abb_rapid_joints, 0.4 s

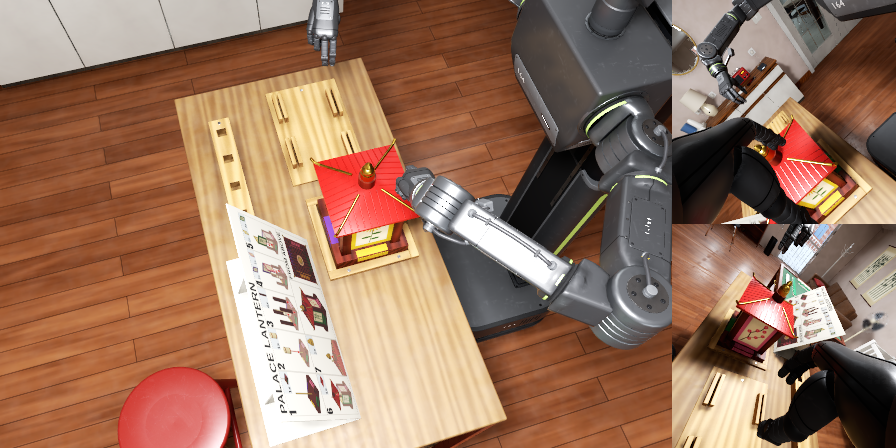R joints 117 74 -119 107 122 -57 -47, 463 -279 281, -1 1 -100, 36 93 0, 51, tips 13 8 105, 20 71 106, 5 71 105, -8 34 56, -18 33 50. L joints 108 60 -101 115 126 -63 -47, 417 147 326, 0 -1 -100, 8 100 -1, 81, tips 12 11 103, 19 -86 105, 5 -90 105, -8 -34 55, -18 -33 50. Torso joints 784. Base. Camera 718 598 1296, -13 -42 -90, -96 28 1
T_ROB_R: MoveAbsJ [116.6,74.0,-118.7,107.0,122.3,-57.2,-46.7], vmax, fine, tool0;
T_ROB_R: g_MoveTo 50.6;
T_ROB_R: Set_thumb [12.6,7.7,104.9];
T_ROB_R: Set_index [19.6,70.9,105.6];
T_ROB_R: Set_middle [5.3,70.8,105.3];
T_ROB_R: Set_ring [-8.3,34.0,55.5];
T_ROB_R: Set_little [-17.6,33.1,50.1];
T_ROB_L: MoveAbsJ [108.3,60.4,-101.1,115.1,126.3,-63.0,-46.9], vmax, fine, tool0;
T_ROB_L: g_MoveTo 80.6;
T_ROB_L: Set_thumb [12.4,10.8,103.0];
T_ROB_L: Set_index [19.2,-85.6,105.4];
T_ROB_L: Set_middle [4.9,-89.8,105.4];
T_ROB_L: Set_ring [-8.1,-33.7,55.1];
T_ROB_L: Set_little [-18.2,-33.0,49.5];
Set_torso [784.1];
Set_base [0.0,0.0,0.0];

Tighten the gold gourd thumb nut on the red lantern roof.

T_ROB_R: MoveAbsJ [116.6,73.9,-118.7,106.8,122.4,-57.2,-46.8], vmax, fine, tool0;
T_ROB_R: g_MoveTo 50.5;
T_ROB_R: Set_thumb [12.5,7.4,104.8];
T_ROB_R: Set_index [19.6,71.0,105.6];
T_ROB_R: Set_ring [-8.3,34.0,55.4];
T_ROB_R: Set_little [-18.2,33.1,49.5];
T_ROB_L: MoveAbsJ [110.6,76.1,-100.7,121.1,122.1,-66.1,-40.1], vmax, fine, tool0;
T_ROB_L: g_MoveTo 80.0;
T_ROB_L: Set_index [19.4,-89.0,103.9];
T_ROB_L: Set_middle [4.8,-90.0,105.4];
T_ROB_L: Set_ring [-8.1,-33.8,54.7];
T_ROB_L: Set_little [-18.1,-33.0,49.6];
Set_base [-0.1,-0.1,0.0];
